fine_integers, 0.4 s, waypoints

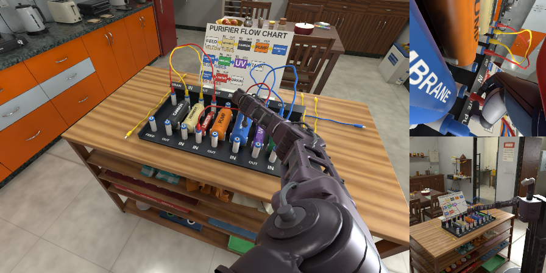R 539 -661 107, 16 -85 -50, 99 17 3, 3, tips 15 28 90, 16 48 91, 5 38 53, -9 36 47, -18 35 42. Base. Head -41 46. Camera 111 -56 610, 53 -45 -72, -65 -76 0
53856,-66126,10723,14323,16684,-7999,255,1519,2784,8952,1554,4825,9103,522,3774,5312,-867,3628,4694,-1841,3513,4230,0,0,0,-7124,7977

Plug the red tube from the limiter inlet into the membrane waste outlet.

53638,-65386,10493,14127,16483,-8180,0,1657,4549,7882,1962,2962,7719,525,3726,5341,-896,3565,4682,-1808,3515,4220,-6,-10,0,-7112,7977
